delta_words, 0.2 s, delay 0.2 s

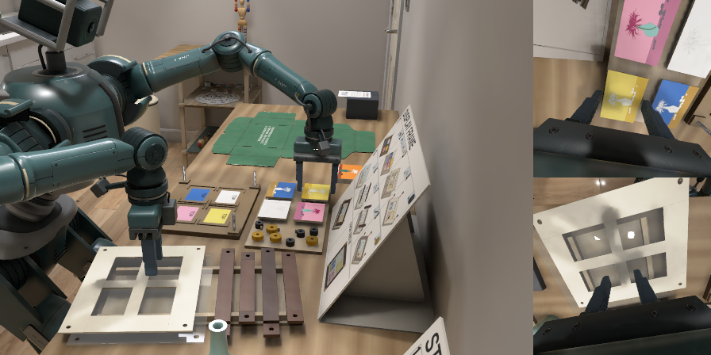R -197 516 819, 0 100 0, -2 0 100, 41. L 122 556 1215, 0 100 0, -99 0 17, 70. Base. Camera 588, 0 40 92, 100 0 0

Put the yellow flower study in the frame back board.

L down 3 close 19 B500500500
